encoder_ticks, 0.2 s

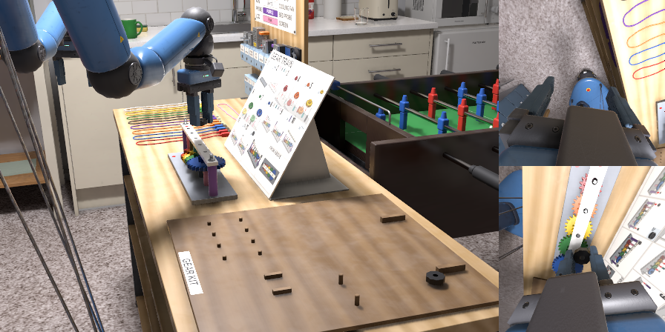R joints -31 17 89 0 -106 -68, 472 22 147, 0 0 -100, 99 17 0, 29. L joints 50 12 101 0 -113 -13, 349 538 174, 0 0 -100, 60 -80 0, 94. Torso joints 789. Base. Camera -214 -1207 524, 52 78 -34, 83 -56 -3
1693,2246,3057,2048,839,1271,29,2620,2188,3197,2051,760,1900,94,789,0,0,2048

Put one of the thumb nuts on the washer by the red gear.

1651,2306,2968,2048,868,1207,1,2620,2188,3196,2051,760,1899,94,789,0,0,2048
